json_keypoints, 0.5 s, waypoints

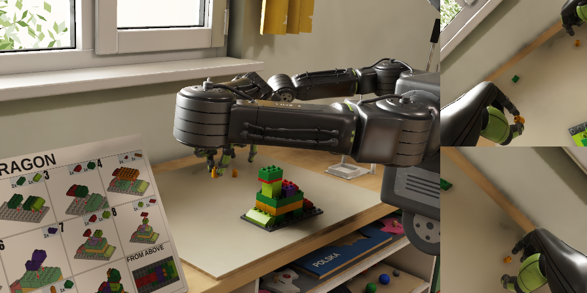R 624 -53 82, -3 -1 -100, 99 15 -3, 26, tips 15 18 125, 15 75 125, 6 43 74, -10 40 66, -21 39 60. L 477 203 139, 1 0 -100, -100 -6 -2, 6, tips 15 -28 124, 17 -53 126, 6 -45 63, -10 -43 56, -22 -42 51. Base. Camera -398 1085 558, 67 -69 -28, -70 -71 6
{"right": {"points": [627.5, -51.2, 202.2, 601.2, -56.1, 83.0, 647.0, -48.9, 81.6], "thumb": [14.7, 17.9, 124.7], "index": [14.9, 75.3, 125.1], "middle": [6.5, 43.2, 74.1], "ring": [-9.8, 40.1, 66.1], "little": [-20.9, 39.3, 59.5]}, "left": {"points": [475.3, 202.5, 259.3, 464.1, 201.9, 139.2, 490.1, 203.5, 139.6], "thumb": [14.7, -28.1, 124.3], "index": [16.5, -53.5, 125.8], "middle": [6.3, -44.8, 63.1], "ring": [-10.3, -42.8, 55.7], "little": [-22.1, -42.1, 50.8]}, "base": [0.0, 0.0, 0.000]}

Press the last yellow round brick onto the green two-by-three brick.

{"right": {"points": [653.7, -67.1, 174.0, 630.4, -71.6, 54.2, 675.8, -63.4, 53.9], "thumb": [14.6, 18.1, 123.8], "index": [14.8, 75.3, 125.0], "middle": [6.5, 43.2, 74.2], "ring": [-9.9, 40.1, 65.3], "little": [-21.4, 39.2, 58.9]}, "left": {"points": [413.0, 108.6, 301.7, 404.4, 112.8, 181.7, 422.6, 104.5, 181.7], "thumb": [16.4, -40.8, 121.3], "index": [18.5, -40.6, 120.8], "ring": [-10.4, -43.0, 55.3], "little": [-21.7, -42.1, 50.8]}, "base": [0.0, -0.1, 0.000]}
